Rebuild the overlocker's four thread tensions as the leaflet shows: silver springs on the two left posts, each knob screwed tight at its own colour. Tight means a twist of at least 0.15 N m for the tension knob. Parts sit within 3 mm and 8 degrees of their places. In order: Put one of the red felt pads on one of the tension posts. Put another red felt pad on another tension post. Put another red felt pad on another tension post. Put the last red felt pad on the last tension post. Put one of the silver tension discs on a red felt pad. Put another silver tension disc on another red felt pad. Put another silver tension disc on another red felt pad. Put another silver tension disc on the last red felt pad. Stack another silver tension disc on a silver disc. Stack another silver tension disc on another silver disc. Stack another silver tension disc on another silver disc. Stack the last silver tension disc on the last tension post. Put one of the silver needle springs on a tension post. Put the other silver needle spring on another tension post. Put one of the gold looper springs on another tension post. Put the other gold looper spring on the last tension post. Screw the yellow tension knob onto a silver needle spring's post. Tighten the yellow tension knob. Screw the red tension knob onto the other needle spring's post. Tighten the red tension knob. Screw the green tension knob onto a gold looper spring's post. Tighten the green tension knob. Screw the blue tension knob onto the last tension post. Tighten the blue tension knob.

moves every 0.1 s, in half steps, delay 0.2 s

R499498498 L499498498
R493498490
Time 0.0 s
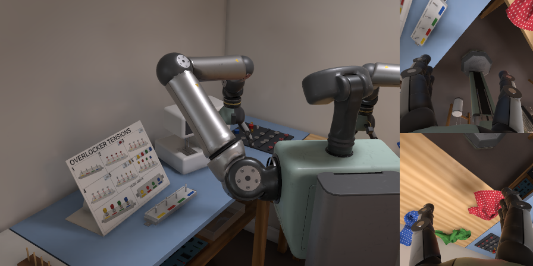C525 R648691625500600499400500493126t500425645i523574647m500574647r477574647e697605571 L530679612500600501600500507126t500576645i523426647m500426647r477426647e484595553

R480498476
R461498456
R440498435
R427498421
R424500418e476484506
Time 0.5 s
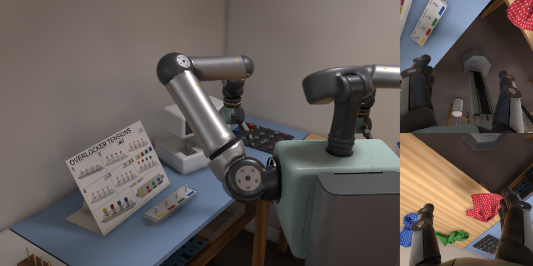C525 R641691618500600499400500493126t500425645i523574647m500574647r477574647e697605571 L530679612500600500600500507126t500576645i523426647m500426647r477426647e484595553

R432500427e473484508
R443498438e475488509 L501500497
R460498454e479492507
R473500470
R485500482
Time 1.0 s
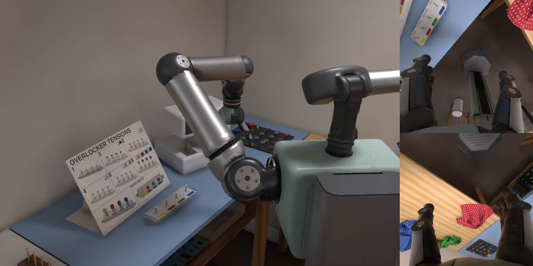C525 R624691600501600500400501493126t500425645i523574647m500574647r477574647e692601572 L530679612500600501600500507126t500576645i523426647m500426647r477426647e484595553

hold
hold
hold
hold
R499498498
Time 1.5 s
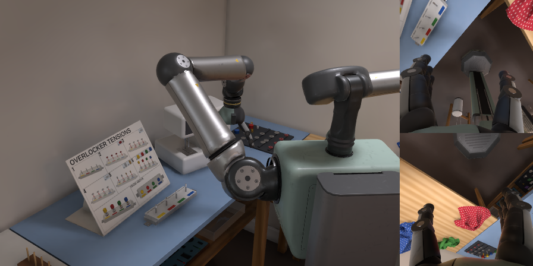C525 R621691597500600499400500493126t500425645i523574647m500574647r477574647e690600573 L530679612500600501600500507126t500576645i523426647m500426647r477426647e484595553

R498496496
hold
R501498497
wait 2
R501498497
R501490497e500492500 L499490498e502492504
R501476497e498476501 L499474498e502476504
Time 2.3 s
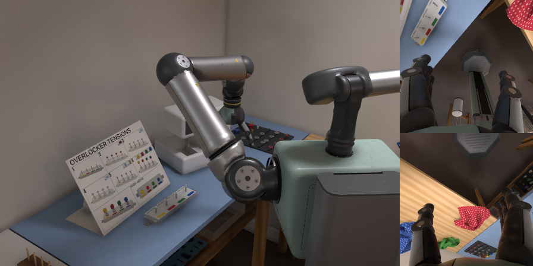C525 R621691597500600499400500493126t500425645i523574647m500574647r477574647e690600573 L530679612500600501600500507126t500576645i523426647m500426647r477426647e484595553

R501460497e499464503 L501460497e502462504
R501450497e498456501 L501450497e503456503
R501446497e499456498 L501446497e504454500
R499450498e497456499 L501450497e504456500
R499460498e497460503 L501458497e502460504
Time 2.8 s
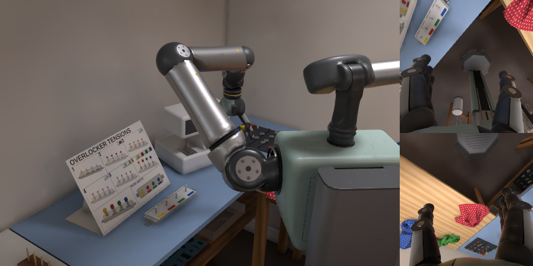C525 R621682597500600499400500493126t500425645i523574647m500574647r477574647e690593572 L530670612500600501600499507126t500576645i523426647m500426647r477426647e484588553

R499462498e497462503 L501460497e502462504
R501460497e499462503 L499458498e502462504
R501458497e499462503 L499458498e502460504
R500460496e499460503 L501460497e502460504
R500466496e498462505 L501468497e501462506
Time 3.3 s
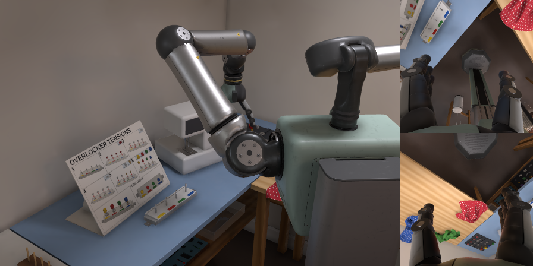C525 R621669597500600499400500493126t500425645i523574647m500574647r477574647e690579572 L530657612500600501600500507126t500576645i523426647m500426647r477426647e485574552

R501480497e499474507 L501480497e499474507
hold
hold
hold
hold
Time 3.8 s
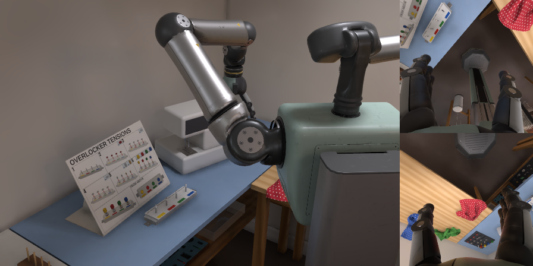C525 R621665597500600499400500493126t500425645i523574647m500574647r477574647e690574573 L530653612500600501600500507126t500576645i523426647m500426647r477426647e484569553

hold
L500498496 B501500502
B505499508
B511497517
B517495526
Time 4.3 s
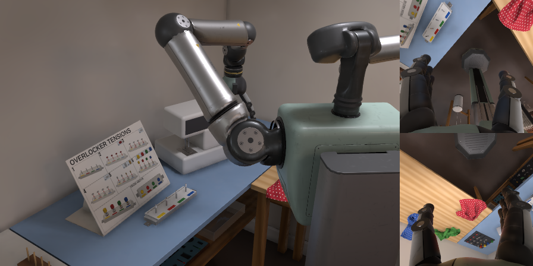C525 R621664597500600499400500493126t500425645i523574647m500574647r477574647e690574573 L529652612500600501600500508126t500576645i523426647m500426647r477426647e484569553

B522494535
B527493543
B532492550
B537491558
B539491564
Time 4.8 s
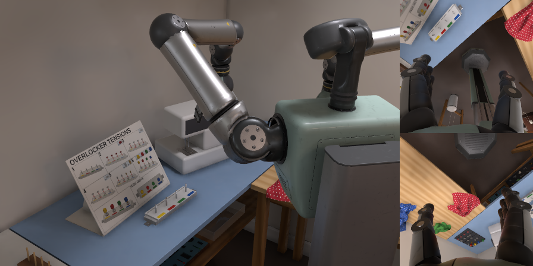C525 R608664614500600499402500478126t500425645i523574647m500574647r477574647e679574601 L515653616500600501597500523126t500576645i523426647m500426647r477426647e479569550

B543491569
B546490573
B549489578
B550489579
B551489581
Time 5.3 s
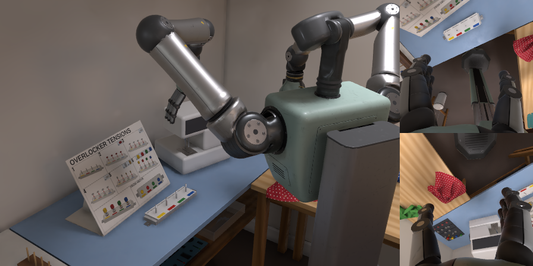C525 R582664636501600499410500456126t500425645i523574647m500574647r477574647e658574636 L492653616500600501589500545126t500576645i523426647m500426647r477426647e473569545

B551489581
B551489581
B549490578
B548490576
B545490571
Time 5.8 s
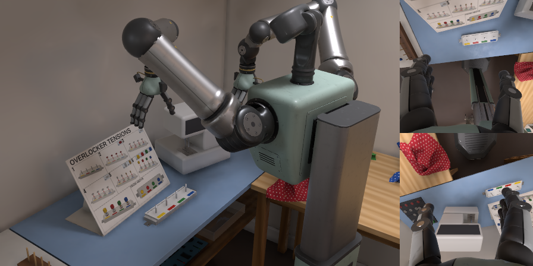C525 R542665655501600500428500431126t500425645i523574647m500574647r477574647e615574678 L462653609500600501571500570126t500576645i523426647m500426647r477426647e466569535

B542490567
B538491561
B534492554
B530493548
B525494541
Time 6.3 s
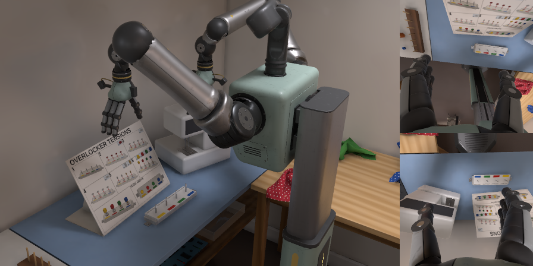C525 R502665661501600500450500414126t500425645i523574647m500574647r477574647e561574704 L438653594500600501550500587126t500576645i523426647m500426647r477426647e462569523

B520495532
B514496523
B508497514
hold
hold
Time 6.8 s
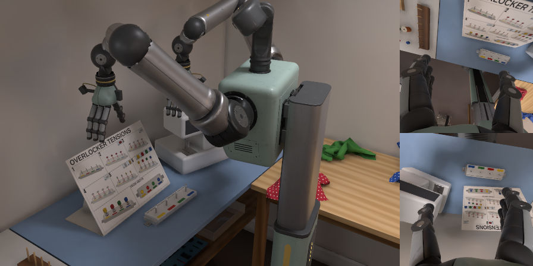C525 R486665660501600500459500409126t500425645i523574647m500574647r477574647e541574709 L430653587500600501540499592126t500576645i523426647m500426647r477426647e462569519

hold
hold
hold
hold
hold
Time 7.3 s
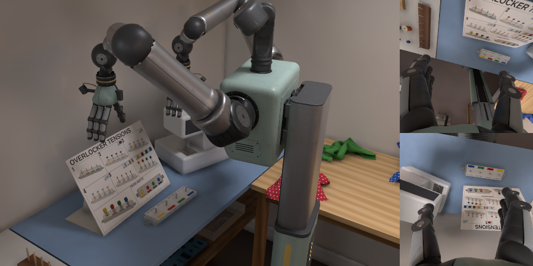C525 R487664660501600500460500409126t500425645i523574647m500574647r477574647e540574710 L431652586500600501540500592126t500576645i523426647m500426647r477426647e462569518

hold
R504500500
R508512512 L504498498
R513530525 L501500497
R522554543500502500500 L502500495
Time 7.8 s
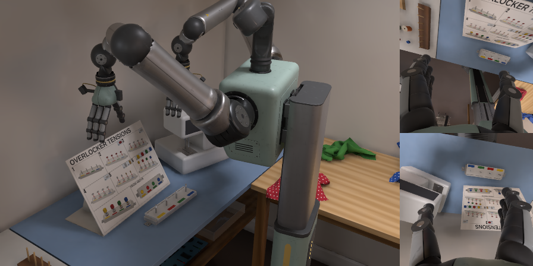C525 R487665660501600500460500409126t500425645i523574647m500574647r477574647e540574710 L430653586500600501540500592126t500576645i523426647m500426647r477426647e462569518

R530576557500504500500 L503498492
R537594553500504500500e515554544 L505498491
R541602543e511556539 L504498489
R542606534501504502500e505562535 L503498483
R542610525e499580538 L504498479
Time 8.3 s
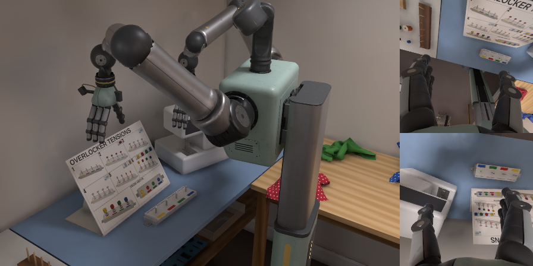C525 R495688674501600500458500409126t500425645i523574647m500574647r477574647e544588721 L431653585500600501540500592126t500576645i523426647m500426647r477426647e462569516

R544610520501504502500e502594539 L504498479
R546608519501504502500e509604535 L504500479
R552606527500504500500e531604534 L505500476
R558594537500504500500e558594531 L505498476
R569568552501504502500e600580527 L506496473
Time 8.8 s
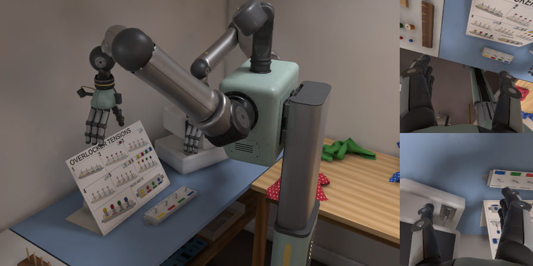C525 R505715680501600500454500411126t500425645i523574647m500574647r477574647e545608730 L431653579500600501540499592126t500576645i523426647m500426647r477426647e463570513

R580540569e640560518 L507498471
R587520581501504502500 L506498469
R587504586 L504498470
R585498587502504499500 L504500470
R584498585502504499500 L501500469
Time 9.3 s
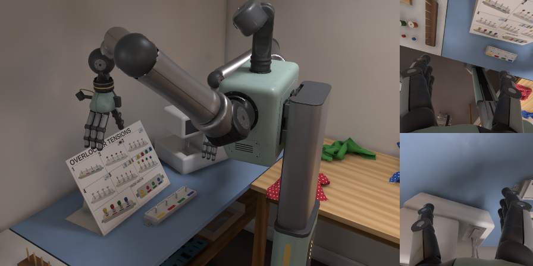C525 R528729701500600499451499413126t500425645i523574647m500574647r477574647e586629734 L432652572500600501540499592126t500576645i523426647m500426647r477426647e466572505

R585500587502504499500e625516446 L501500469e502506490
R584500589502504499500e598490449 L503498468e509504481
R581498593502504499500e572480456 L504498470
R574498596e552476465 L502500471
R564498603502504499500 L503500472
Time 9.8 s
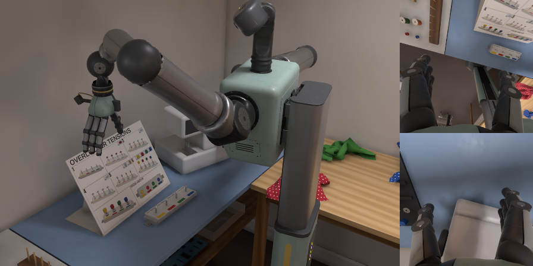C525 R549729723500600499448500414126t500425645i523574647m500574647r477574647e614632723 L432652564500600501540499592126t500576645i523426647m500426647r477426647e468573500

R553498608502504499500 L504498474
R547494610502504499500 L502500475
R546488611503504501500 L502500475
R544480607503504501500 L503498477
R545472605502504499500 L504498479
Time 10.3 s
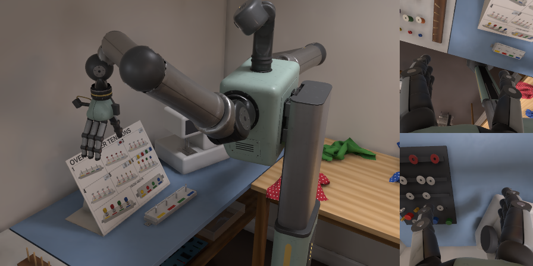C525 R564729753500600499445500416126t500425645i523574647m500574647r477574647e622628718 L433653558500600501540499592126t500576645i523426647m500426647r477426647e470576494

R542466604502504499500e465486525 L503500481e503504497
R540464598e460488527 L502500484e505504496
R533470584502502499500e458492523 L501498487
R526474567 L501498488
R520482544502502499500 L502500490
